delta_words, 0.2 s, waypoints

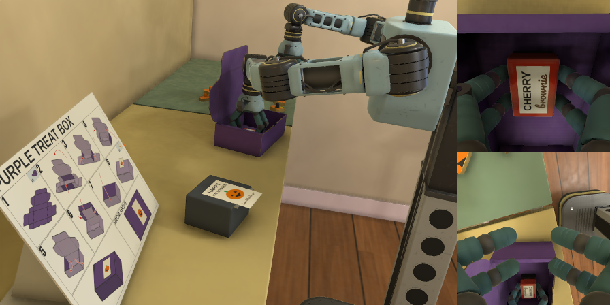R 243 383 1596, 0 100 0, 90 0 -43, 29, tips 19 -23 109, 19 23 109, -19 23 109, -19 -23 109. L 103 516 1349, 0 100 0, -90 0 43, 44, tips 19 30 131, 19 -31 131, -19 -31 131, -19 30 131. Base. Camera 1406, 3 40 92, 100 -8 0

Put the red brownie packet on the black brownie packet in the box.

R close 1t500500499i500500500m500500500r500500500 L up 2 away 1 close 1t500501500i500499500m500499500r500501500 B500500500
